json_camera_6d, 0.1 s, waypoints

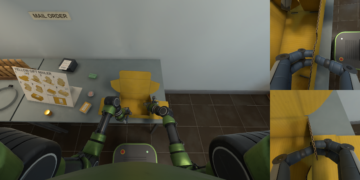R 129 104 965, 1 -19 98, 100 1 -1, 0, tips 0 -7 126, 12 6 127, -12 6 132. L -49 195 899, 41 24 88, -1 97 -26, 0, tips 0 7 126, 12 -7 129, -12 -6 129. Base. Head 0 60. Camera 925, 0 -50 -87
{"right": {"position": [0.129, 0.104, 0.965], "rotation": [0.007, -0.982, -0.190, 1.000, 0.009, -0.010], "gripper": 0.000, "thumb": [0.000, -0.007, 0.126], "index": [0.012, 0.006, 0.127], "middle": [-0.012, 0.006, 0.132]}, "left": {"position": [-0.049, 0.195, 0.899], "rotation": [0.911, -0.100, -0.399, -0.006, 0.966, -0.257], "gripper": 0.000, "thumb": [0.000, 0.007, 0.126], "index": [0.012, -0.007, 0.129], "middle": [-0.012, -0.006, 0.129]}, "base": [0.000, 0.000, 0.000], "head": [-0.002, 1.048]}

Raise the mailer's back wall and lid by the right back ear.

{"right": {"position": [0.122, 0.112, 0.968], "rotation": [0.034, -0.971, -0.238, 0.999, 0.042, -0.029], "gripper": 0.000, "thumb": [0.000, 0.005, 0.118], "index": [0.012, -0.007, 0.120], "middle": [-0.012, -0.012, 0.115]}, "left": {"position": [-0.049, 0.198, 0.903], "rotation": [0.911, -0.102, -0.399, 0.001, 0.969, -0.245], "gripper": 0.000, "thumb": [0.000, -0.007, 0.118], "index": [0.012, 0.008, 0.120], "middle": [-0.012, 0.009, 0.119]}, "base": [0.000, -0.001, 0.000], "head": [-0.012, 1.047]}
